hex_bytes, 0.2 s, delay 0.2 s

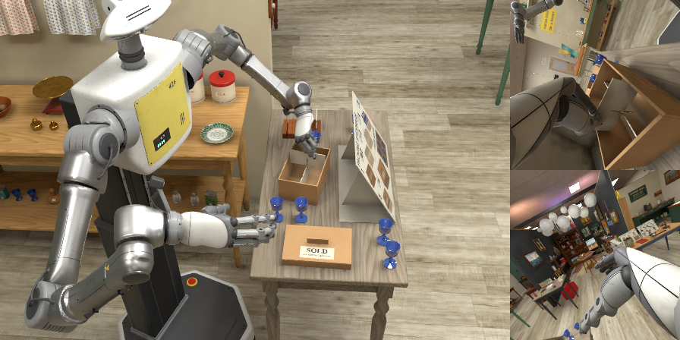R -64 828 800, 59 43 69, 79 -14 -59, 104, tips 9 -10 133, 25 112 135, 7 113 135, -11 113 131. L 141 1321 1561, 48 82 -30, 37 13 92, 0, tips 18 -45 133, 18 -56 135, 7 -48 67, -12 -46 60. Base. Camera 2238, -4 66 75, 100 6 0

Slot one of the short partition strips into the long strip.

80080080080080080000080080080080080080080080080080080080085481A884800800800FFF800800800800800800800800800800800800800800800
